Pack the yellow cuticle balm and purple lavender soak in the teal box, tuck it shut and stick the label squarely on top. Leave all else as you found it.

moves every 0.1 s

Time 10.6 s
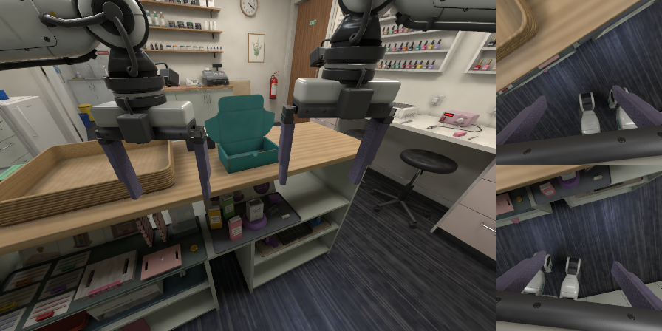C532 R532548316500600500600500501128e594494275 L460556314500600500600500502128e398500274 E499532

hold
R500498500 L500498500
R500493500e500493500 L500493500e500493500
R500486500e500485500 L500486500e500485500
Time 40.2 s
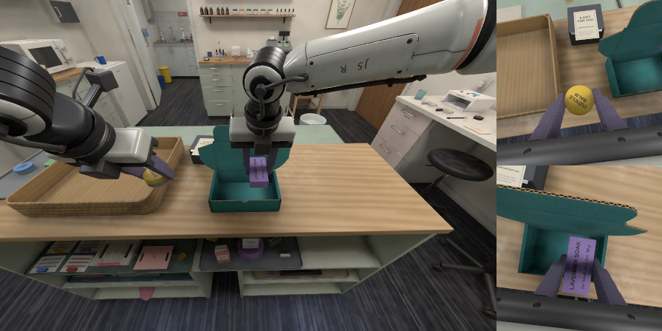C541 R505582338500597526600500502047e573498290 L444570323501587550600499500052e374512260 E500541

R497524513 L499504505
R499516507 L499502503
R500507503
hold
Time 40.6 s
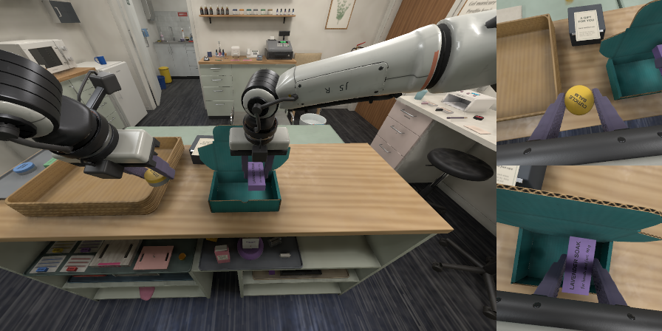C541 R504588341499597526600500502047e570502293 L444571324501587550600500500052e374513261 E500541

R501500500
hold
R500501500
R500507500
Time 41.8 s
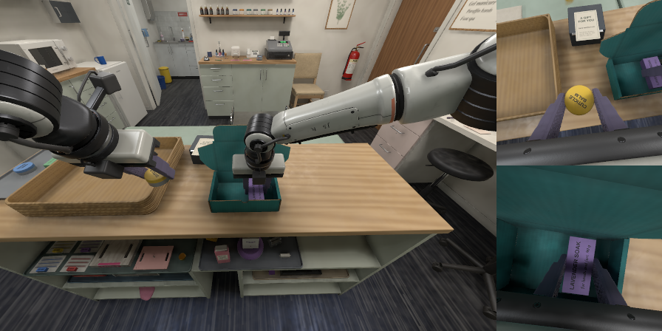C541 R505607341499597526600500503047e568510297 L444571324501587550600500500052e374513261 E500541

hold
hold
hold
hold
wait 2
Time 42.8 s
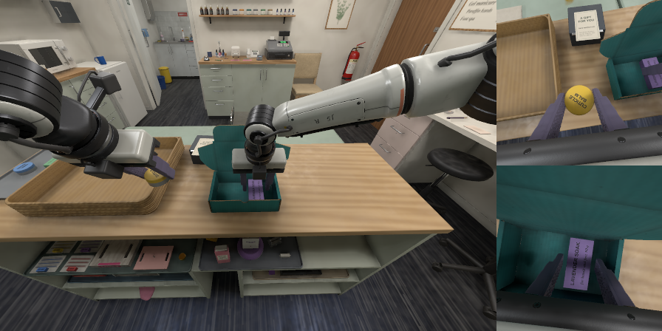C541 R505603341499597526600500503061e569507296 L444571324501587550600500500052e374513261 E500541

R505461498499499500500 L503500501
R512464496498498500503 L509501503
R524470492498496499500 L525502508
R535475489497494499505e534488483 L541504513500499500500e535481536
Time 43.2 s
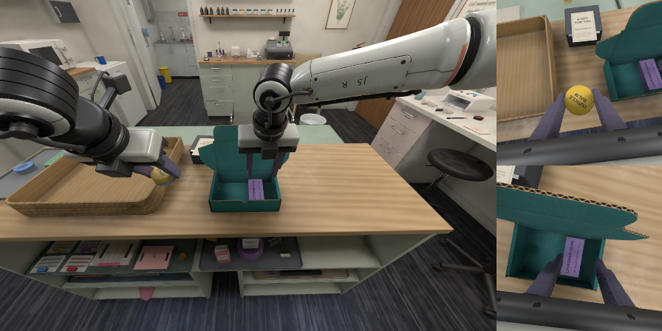C541 R509586340499597525600500506061e577501291 L447572325501587550600499500052e379510266 E500541

R541477487496493500500e539491480 L548504515e543480538
R543478486496493500507 L548505514
R543478485496493499500 L547505514501499500500
R543478485496493498503 L546505514
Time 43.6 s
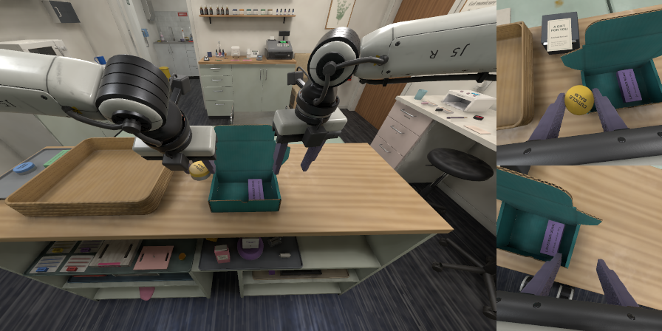C541 R529574333496598519598500518068e595499282 L470574333499587550600500502052e399503282 E500541

R543478486496493499500 L542509514
R541480487496493499500e529502477 L534514514500500499500
R531484490497495499500 L522521515
R520490494498497499500 L511526515
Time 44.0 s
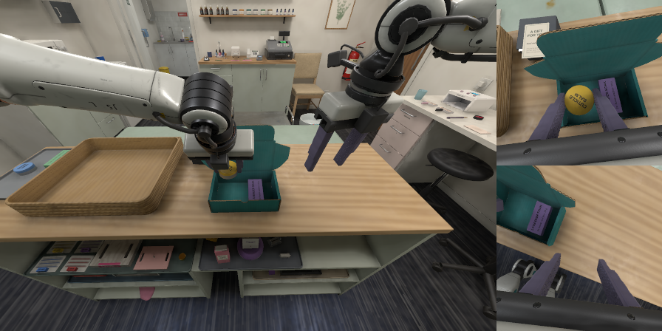C541 R546566328495599514596501527071e608500272 L485580339498587550600500503052e414506291 E500541

R509496497 L503524511
L500517507
L499508503e502501501
hold
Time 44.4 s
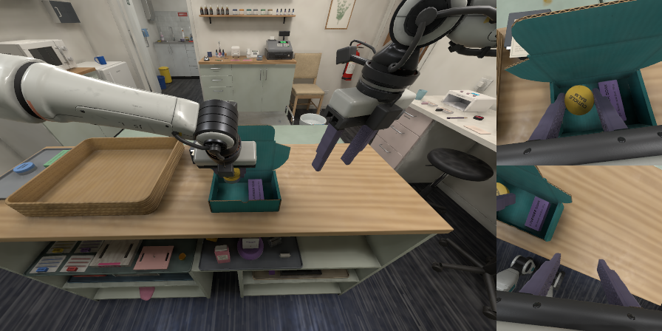C541 R548565327496599513596500528071e610500271 L486588342499587550600500502052e416509294 E500541

hold
hold
L499507500
L499516500
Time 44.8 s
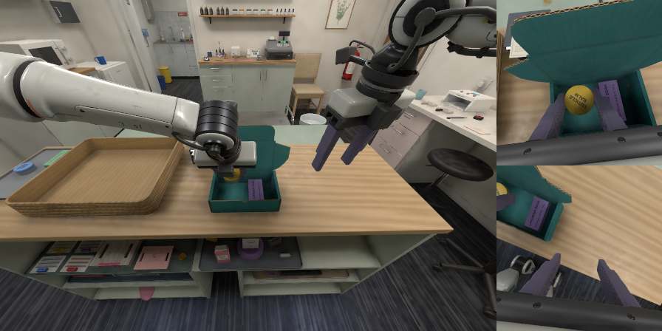C541 R548565327496599513596500528071e610500271 L486589343499587550600500502052e416510294 E500541

L499525500
L500530500
L500530499500499500500
L500525500
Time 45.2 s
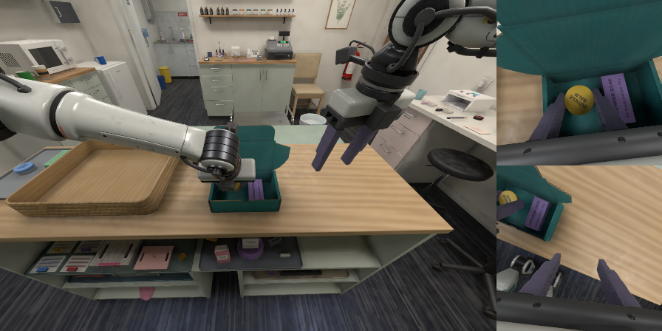C541 R548565327496599513596500528071e610500271 L486602342498587550600500503052e418516297 E500541

L499518500
L500511500500500500515
L500505499
L500501500
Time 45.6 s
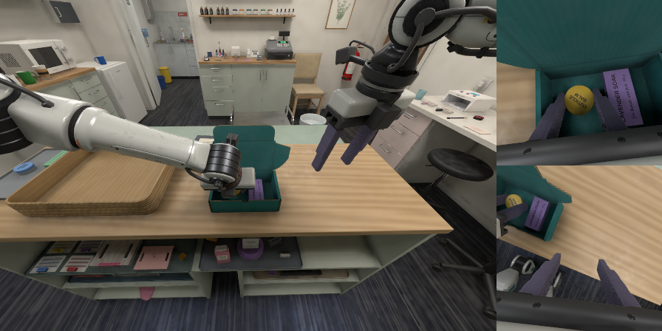C541 R548565327496599513596500528071e610500271 L486607342498587550600500503060e419519298 E500541

hold
hold
hold
L500493500
L500485500
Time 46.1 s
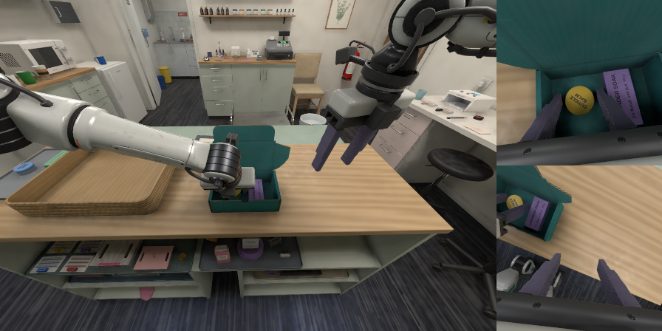C541 R548565327496599513596500528071e610500271 L486606342498587550600500503067e418519297 E500541

L500474499
R499500501500499500503 L500466500
R493499506498498501500 L498463501498502500500
R485500513497496502506 L495466502495504500503
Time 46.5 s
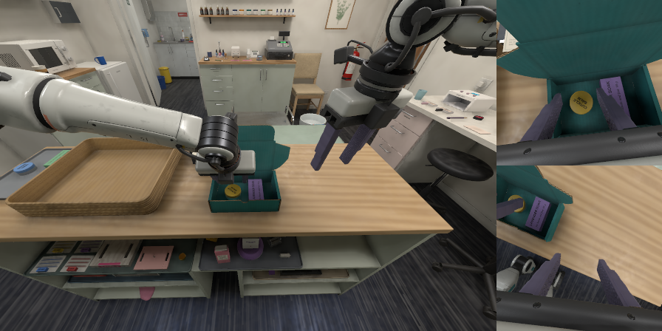C541 R547565328495599512595501530071e608500273 L485592342499587549600500502067e415512295 E500541

R473501523494494503500 L492472503492506499500
R463500531492492504503 L490477503490508499506
R459500534492491505500e452506535 L487481504489510499500
R462500532492491505500e450509532 L486482504488511498500e486500494
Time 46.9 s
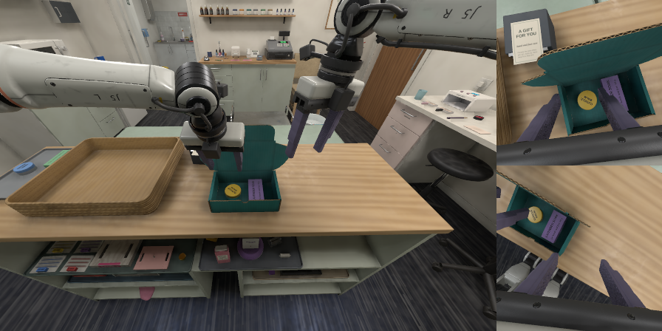C541 R532564340489599499591511540080e592502286 L481581344505593536599498490073e408510291 E500541

R470500525494493504500 L486482504487512498500
R480500517497495503500 L486482504487512499505
R491500509 L486482503487512499500
L486481503487512499503
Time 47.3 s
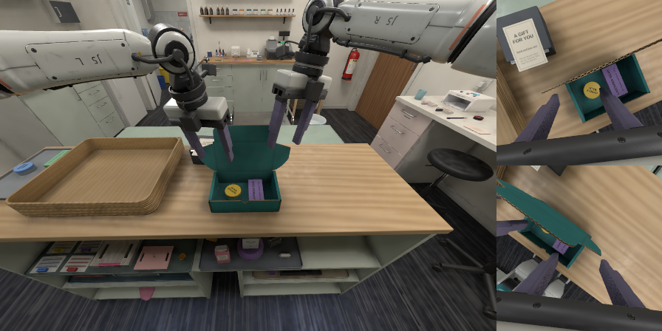C541 R523565348485598491587517546080e578506294 L474573345513598515596491473078e406511290 E500541

L486482503488511499500
R500500500500500500500 L486483503489511499500
L489487502491508499500
L493492501494505500500
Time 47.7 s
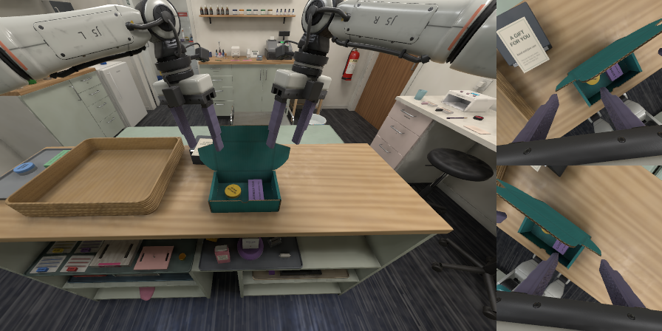C541 R523565348485598492587517546080e578506294 L469566346516599495590483461081e410512293 E500541

L497496500
hold
L500500501500500500500
hold
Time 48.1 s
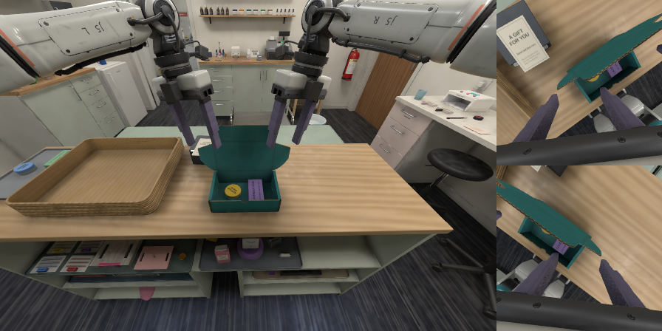C541 R523565348485598492587517546080e578506294 L468565346516598493590483459081e412512293 E500541

hold
R496501507 L505501506500501500500
R491504513500499500500 L509504512501502500500
R488512515500498500500 L511511516501502500500
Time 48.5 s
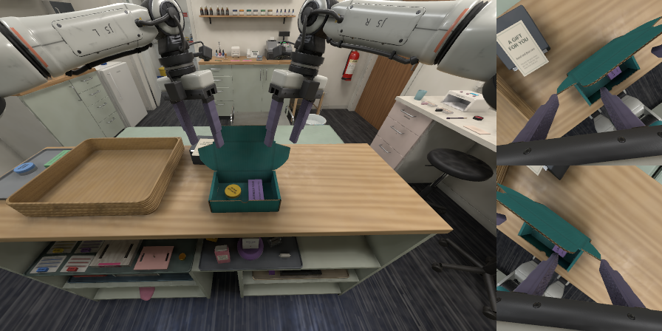C541 R521565351485598492587517547080e574508295 L470565349516598493589482458081e415513295 E500541

R489518514500498500500 L511518515500502500497
R493524508 L508524508500500501500
R497526502501502500490 L504526502501498501489
R499517498501507499500 L500518498501494501500
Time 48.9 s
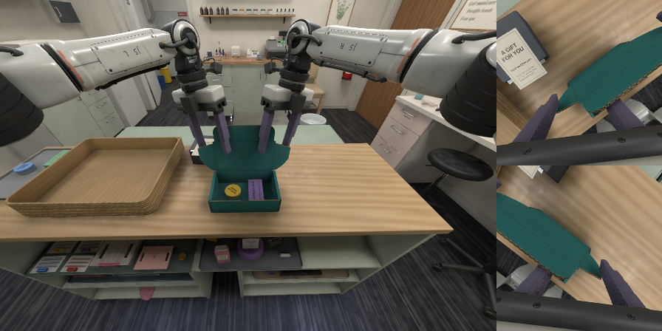C541 R518574354485598491586518548080e570513298 L473574353515599492589483457081e420517297 E500541

R500507496501511498480 L499508495501489501486
R501502495502513498500 L499502495501487502500
R501501495501514498490 L499500495501487503490e495490495
R502501495500514497500 L500500495501486503500e497492497
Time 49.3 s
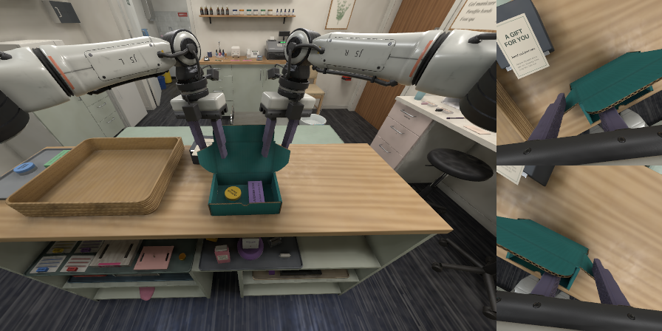C541 R518577353487599496594514530051e574511297 L473577351513599497596487474052e416516296 E500541

R500501496500514497490 L500500496500485503489e498494497
R501501496501515496500 L499500496500485504500
R501501496501514496490 L500500497500486504490
R501501497500512496500 L500501497500488504500
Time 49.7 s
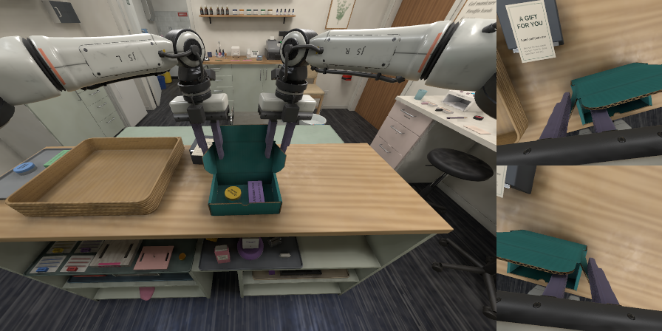C541 R518577351492600500599508510032e574508295 L473577349508600500600492495032e416513295 E500541

R499500498499510496489 L500501498500490504489
R499500498500508496500 L500501498500492504500
R498500498500506497492e492493498 L501500498500494503492
R499499498500505498500 L501500498499495503500
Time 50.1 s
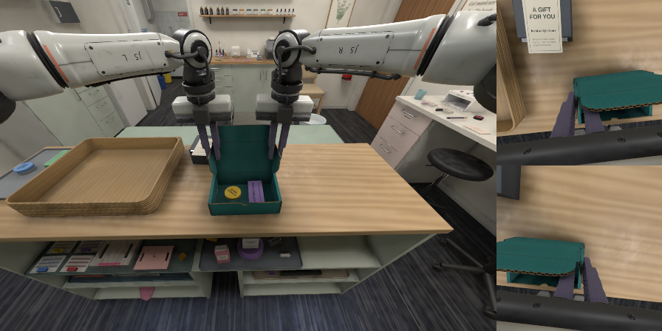C541 R518578350498600500600502497014e571506295 L472577348502600501600498508014e418511295 E500541

R499499499500504498500 L501500499499497502500
L502500499
hold
L501500500500500500500
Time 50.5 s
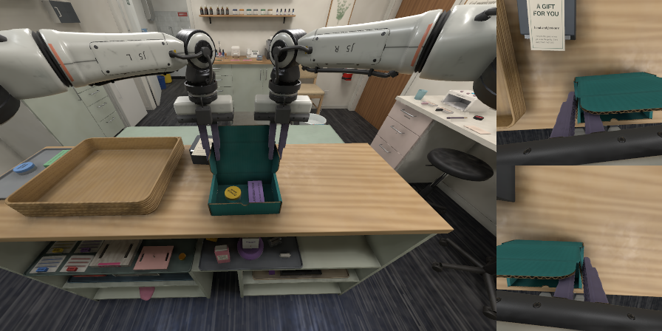C541 R518578349500600500600500493014e570505295 L472578348499600500599501511014e419511295 E500541

R499499500500499500486 L501500500500500500486
hold
hold
hold
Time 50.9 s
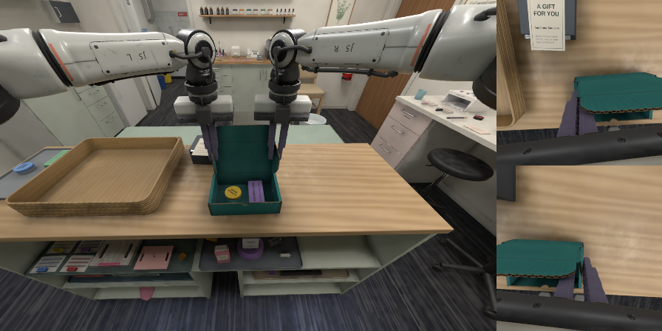C541 R518577349500600500600500494007e570505295 L472577348499600500599501511002e419511295 E500541

hold
hold
hold
hold
R500500499503501501500 L500500498503500500500
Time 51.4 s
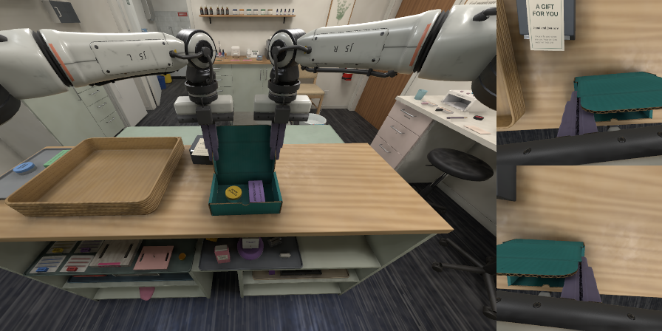C541 R518578349500600501600500494002e570505295 L473578348500600501599500511002e419511295 E500541

R500501496507501501500 L500501496507500500500
R501502493512500501500 L500502493512500501500
R501504491515500501500 L500503490515499501500
R501505489517500501500 L500505489517499501500
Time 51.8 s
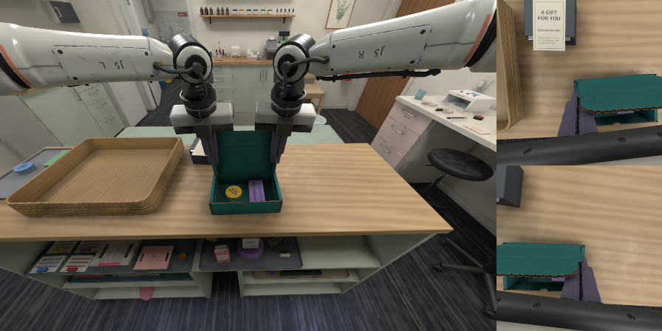C541 R518579346499598521600502494002e578499290 L473579345498598521599499511002e412508291 E500541

R501506489517500501500 L500506489517500501500
R501507490517500501500 L500506490517500501500
R501508490517501501500 L500507490517500501500e492491491
R501509490517501501500 L500508490517500501500e497492494
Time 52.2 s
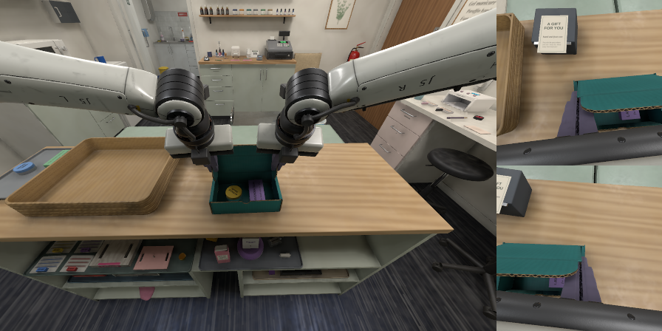C541 R519581342498588548600505495002e583492283 L473581340497588548599498510002e406503287 E500541

R501509490516500501500 L500509490516499501500
R501510491516500500500 L500510491516499500500
R501511493517501500500 L499511492517500500500
R501512494517501501500 L499511493516500501500
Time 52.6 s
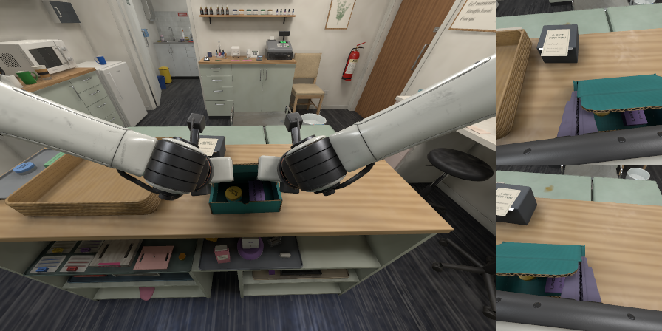C541 R519585338497571570600507497002e580490283 L473585337497571570599496509002e408503287 E500541

R502513495516501501500 L499512494516499501500
R502513496516501501500 L500512495516499500500
R501513496515501501500 L500512495515500500500
R501511497511501501500 L500510497511500500500
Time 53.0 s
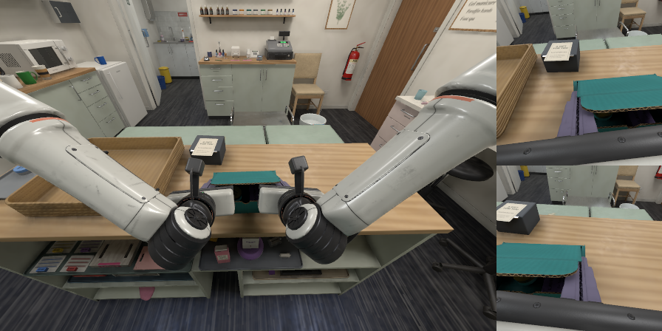C541 R519589336496552585600509499002e571499291 L473589335496552585600495508002e418510295 E500541

R500508498507500500500 L500507498506500500500
R500505500502500500500 L500504499502500500500
R500503500
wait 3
R500500500500500500500
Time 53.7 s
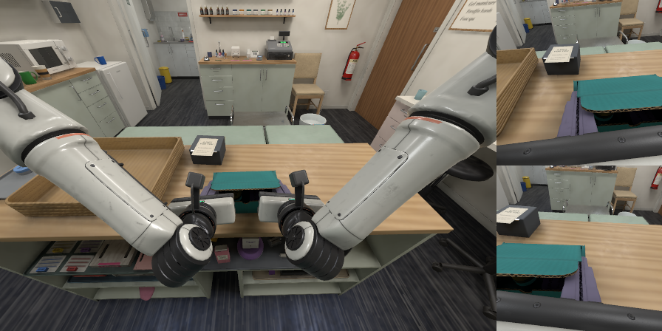C541 R519591336496545589600510500002e567503294 L473590334495545589600494508002e422514297 E500541

hold
hold
hold
R500500501500500500514
hold
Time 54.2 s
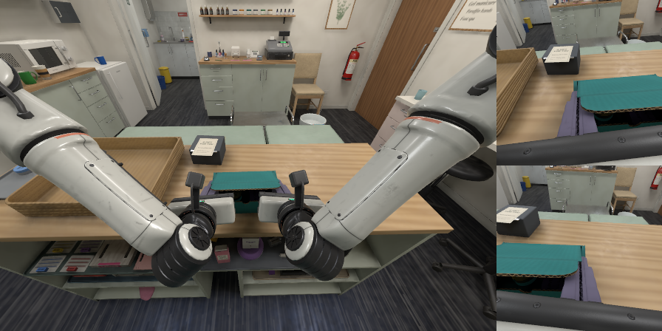C541 R519591336496546589600509500002e567503294 L473590334496546589600494508002e422513297 E500541

hold
hold
R500500500
R500501494498499497500
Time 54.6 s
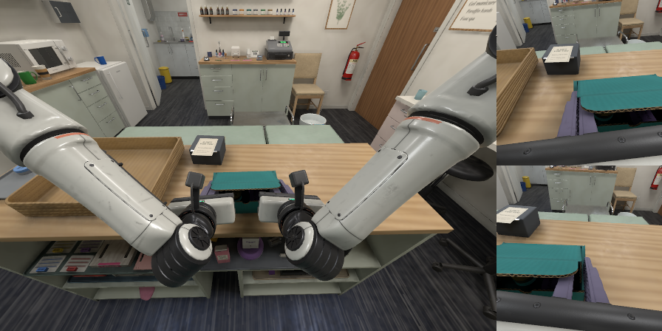C541 R519591335496546589600509500016e567503294 L473590334496546589600494508002e422513297 E500541

R501501487497499493500
R501498480499500492500
R501495475499501493500
R501493477499501495500
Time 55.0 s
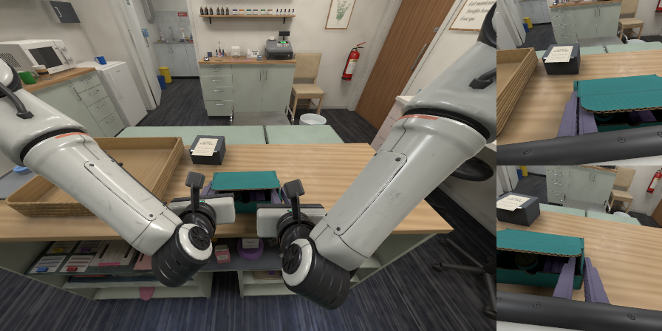C541 R519589326501548587600498500016e561501294 L473590334496546589600494508002e422513297 E500541

R501494482500502497500
R510497490500505497500
R521499498500509496500
R528499502499511495500
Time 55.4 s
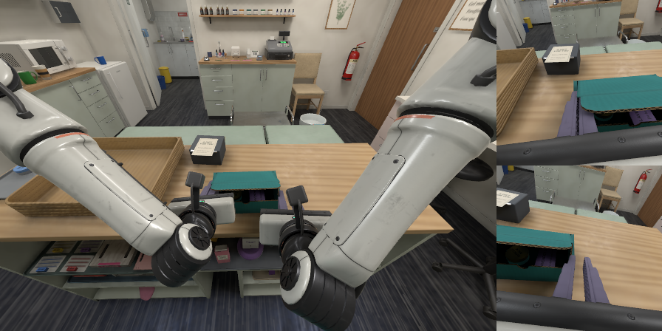C541 R525588322512548587599493490016e559500293 L473590334496546589600494508002e422513297 E500541

R530498503498511494503
R522493505493507498500
R510487506487503503505
R503483506484499506500
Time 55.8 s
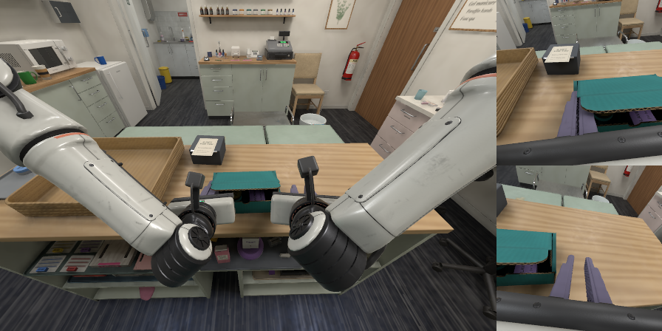C541 R533584324519560578598490483021e571495289 L473590334496546589600494508002e421513297 E500541

R499482507484497507500
R498482507484497507500
R497483507483497507506
R491486508484497506500
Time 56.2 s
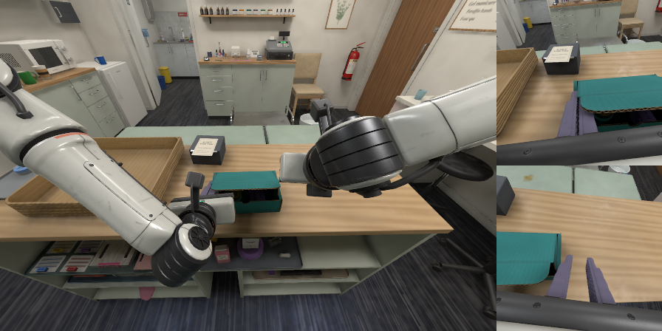C541 R532576328509579561599497489027e592490277 L473590334496546589600494508002e421513297 E500541

R484490510485496505506
R471498513485494503500e487503511
R459505516486493501506
R454509516488493500500
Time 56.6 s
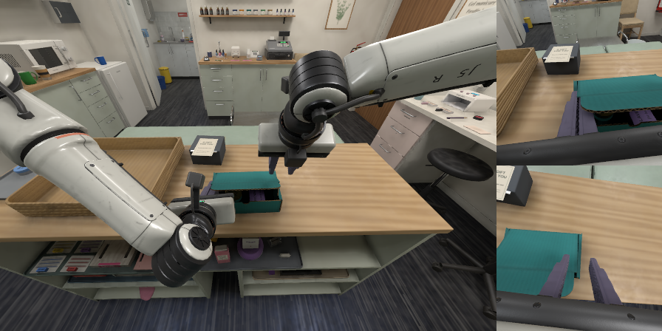C541 R520575333502590544600499497039e587492282 L473590334495546589600494508002e421513297 E500541

R456511515489493501500
R469513508492495501500
R484515499497497500500
R495514495500499500500
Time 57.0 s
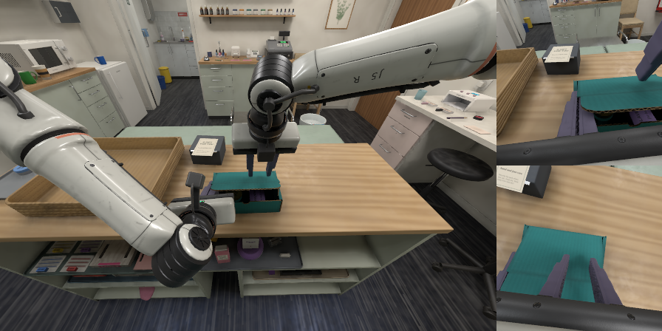C541 R506582335499594533600500505039e576498290 L474590334496546589600494508002e422513297 E500541

R499512495
R501507497
R501505497
hold
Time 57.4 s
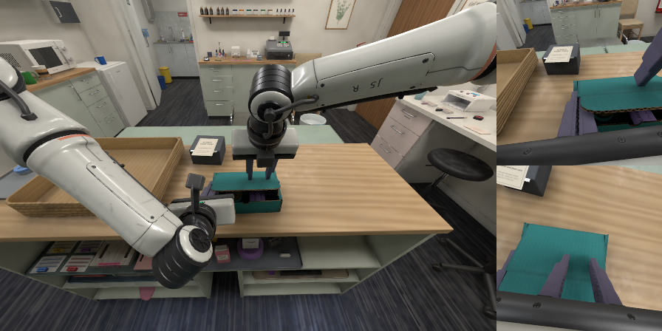C541 R506583335498594534600500504039e576499290 L474590334496545589600494508002e422514297 E500541

hold
L500501500498500500514
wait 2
R501504498
hold
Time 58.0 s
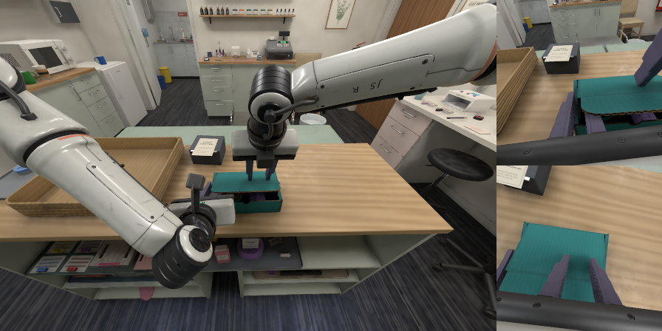C541 R506584335499594534600500504039e576499290 L473591334496546589600495508016e422514297 E500541

hold
L500499500
L500499494499500502500
L500499486498500504500
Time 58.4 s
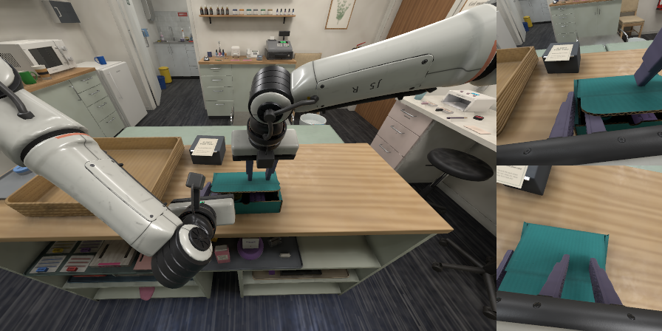C541 R506584335499594533600500504039e576499290 L473591333495547588600495508016e422513297 E500541

L500498478498500505500
L500495474498499505500
L501494476499498504500e521495502
L500495482500497502500e524489499
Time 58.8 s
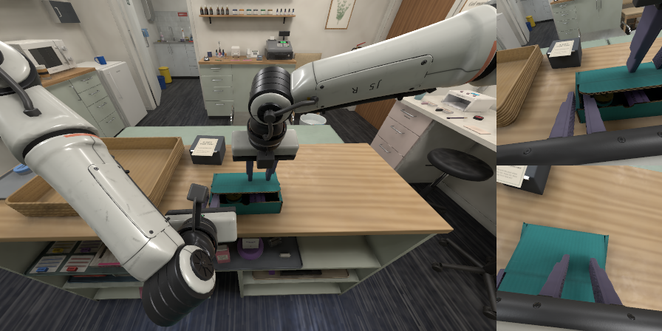C541 R506584334499594533600500504039e576499290 L474589324491549587600502509016e429512298 E500541

L490497490500494503500e518485497
L477499496499491505500e512485494
L470499500498489505500e500488495
L470497502496489504505
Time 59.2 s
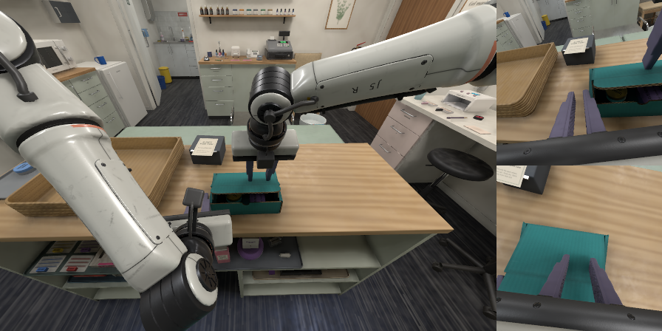C541 R506584334499594533600500504039e576499290 L467588320480548585598508519016e434506296 E500541

L477494506492493499500
L487489510488498494511
L493487512486503491500
L496487512487506490510
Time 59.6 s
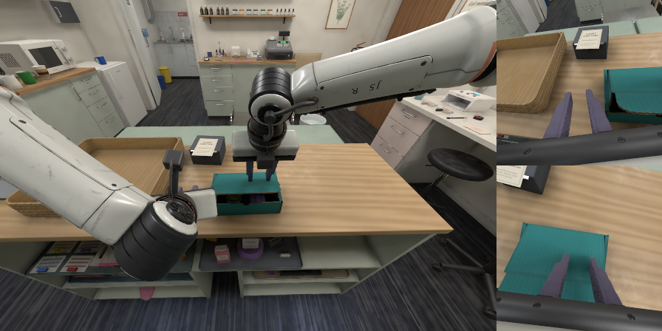C541 R506584334499594533600500504039e576499290 L458584324478563574597506524027e412499287 E500541

L497488512488508490500
L498489512489510491511
R500503499 L498490511490512492500
R501505498 L498490510490514493513
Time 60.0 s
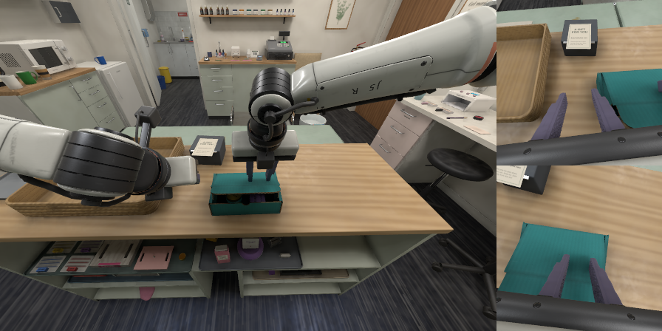C541 R506584334499594533600500504039e576499290 L457579328495576565599496512048e389501273 E500541

R501508496 L499490511491514493500
R501509496 L500492511492515492511
R501510496 L501493511492515492500
R501510496 L503494511492514493509
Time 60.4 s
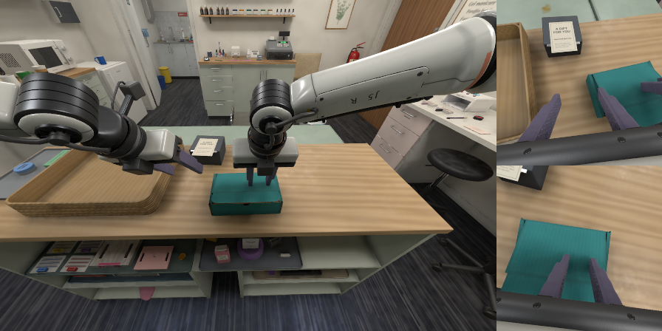C541 R506588333499594533600500504039e576500291 L457575333521584550598483488072e378508264 E500541

R501510497e498500500 L508497513491514493500
R501510497 L513501515491514492505
R500510498 L523507519492512491500
R500510498 L533514523492511490504
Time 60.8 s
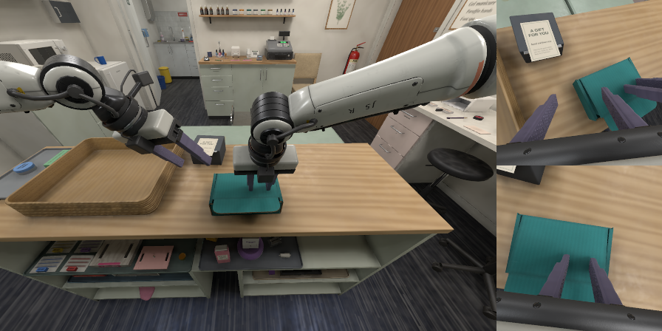C541 R507592332499594533600500504039e575500292 L463575340540586533591468473086e380513269 E500541

R500509499 L539518525492510490500e527514537
R500508499 L541519526492509490500e531519538
L537517523493508491500e530522533
L529515518494507492500e526520525
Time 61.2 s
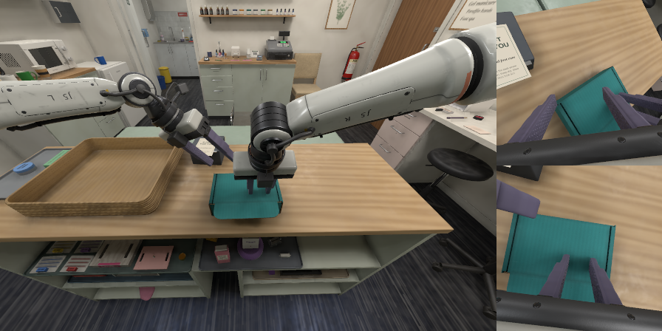C541 R506594331499594533600500504039e574501292 L478582350554582516581453466090e393521285 E500541

L517509510497504495500e515514514
L507503504500501498503
L501500500
hold
